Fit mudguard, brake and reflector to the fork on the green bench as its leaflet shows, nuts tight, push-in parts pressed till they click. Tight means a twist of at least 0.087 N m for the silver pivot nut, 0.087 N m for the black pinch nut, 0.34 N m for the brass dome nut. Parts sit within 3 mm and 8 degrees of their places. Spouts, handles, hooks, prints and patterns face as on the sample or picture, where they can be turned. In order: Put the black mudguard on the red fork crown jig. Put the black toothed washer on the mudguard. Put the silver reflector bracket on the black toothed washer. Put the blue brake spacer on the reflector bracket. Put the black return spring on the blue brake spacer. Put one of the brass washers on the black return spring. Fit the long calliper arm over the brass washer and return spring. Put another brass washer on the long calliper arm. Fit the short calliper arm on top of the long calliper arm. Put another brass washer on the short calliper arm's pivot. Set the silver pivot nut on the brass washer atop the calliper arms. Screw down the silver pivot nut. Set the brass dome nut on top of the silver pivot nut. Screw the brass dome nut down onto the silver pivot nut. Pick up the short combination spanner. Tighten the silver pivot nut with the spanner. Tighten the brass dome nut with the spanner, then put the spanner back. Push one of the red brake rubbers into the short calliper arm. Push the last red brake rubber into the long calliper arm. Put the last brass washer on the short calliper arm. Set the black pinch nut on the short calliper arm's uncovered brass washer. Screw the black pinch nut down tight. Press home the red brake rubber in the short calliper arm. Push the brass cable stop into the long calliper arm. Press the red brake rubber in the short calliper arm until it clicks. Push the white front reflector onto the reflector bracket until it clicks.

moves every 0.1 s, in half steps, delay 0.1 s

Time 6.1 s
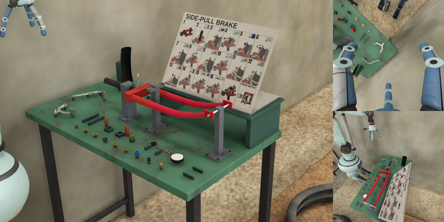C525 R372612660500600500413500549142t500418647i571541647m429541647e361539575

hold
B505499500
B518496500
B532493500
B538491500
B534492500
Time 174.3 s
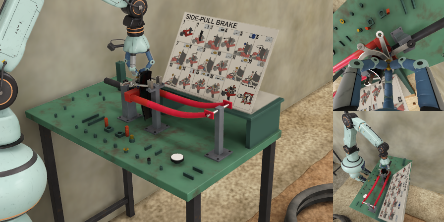C525 R468655657500600500525500597009t500488632i511506632m488507632e404554614

R495502507500522500500t500487500m489506500
R493502508500526500500t500492501
R493502508500528500500t500498500
R499502508500526500500
R528502506500516500500
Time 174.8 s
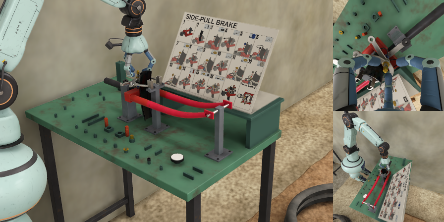C525 R466656659500600500544500590039t500472633i523514632m476514632e403554615

R550500503
R526500510
R489500519
R476500525
R488500528
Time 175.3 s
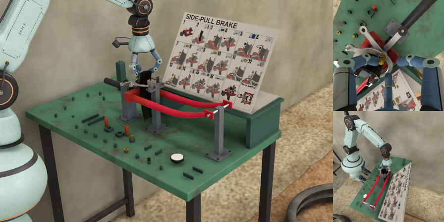C525 R471656661500600500550500587041t500470633i524514632m476514632e407557617

R503500527t500504499
Rt500505499
R487500478
R472500449
R505498462t500502499
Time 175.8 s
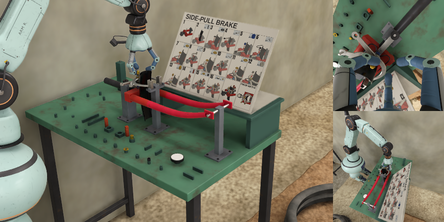C525 R469656664500600500550500586039t500473633i524514632m476514632e406556617

R543500492t500499500
R531504515
R489502524
R476496525t500499500
R485498529
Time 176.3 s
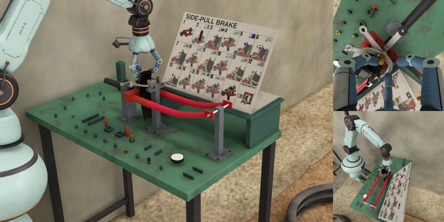C525 R471656661500600500550500587041t500470633i524514632m476514632e407557617

R503502527t500504499
hold
R487500478t500504498
R472498449t500504498
R505498462
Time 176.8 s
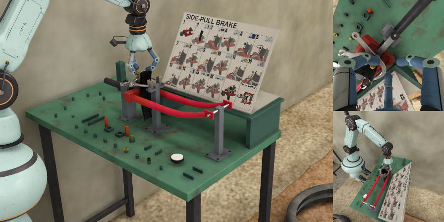C525 R469656664500600500550500586039t500473632i524514632m476514632e406556617

R544500495t500499500
R530504517t500498501
R490502522
R477496523
R485498529
